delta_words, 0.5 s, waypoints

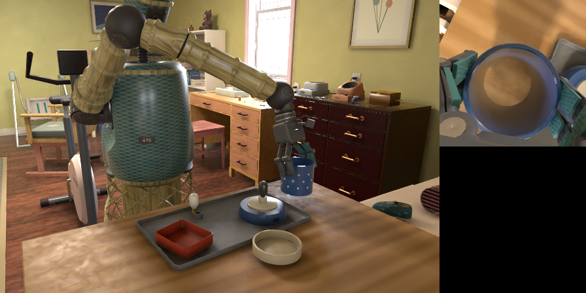R 239 347 977, 24 92 -30, -76 -1 -65, 95. Camera 443, 0 27 96, 100 0 0

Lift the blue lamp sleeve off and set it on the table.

R left 2 down 20 tipaway 0 close 8
